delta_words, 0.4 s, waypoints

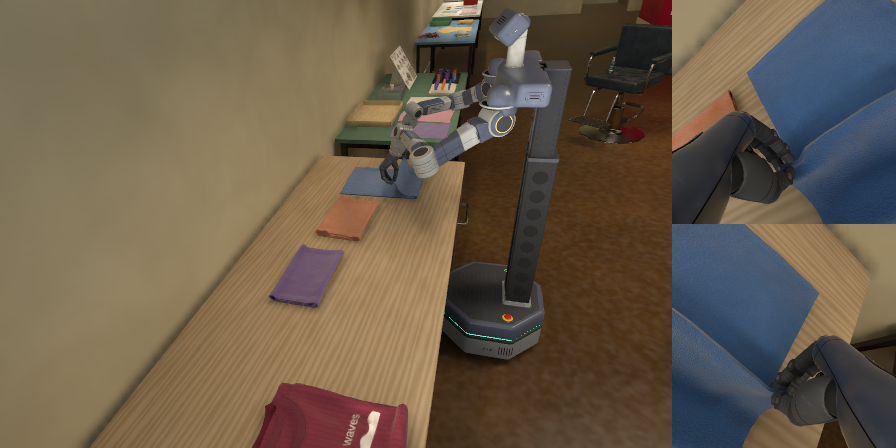R 266 896 1996, 28 96 -9, -91 30 29, 0, tips 16 41 124, 22 53 126, 4 52 126, -12 47 122, -28 49 109. L 185 894 1745, 28 96 -9, 91 -29 -29, 0, tips 15 -43 122, 21 -58 125, 4 -57 125, -12 -53 122, -28 -55 109. Base. Camera 1801, -5 54 84, 100 9 0

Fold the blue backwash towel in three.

R left 25 down 32 away 7 tipright 1t502518492i497486495m500494497r500501500l500500500 L left 24 down 32 away 8 tipright 1t502487494i499510497m500504498l500500500 B500500500
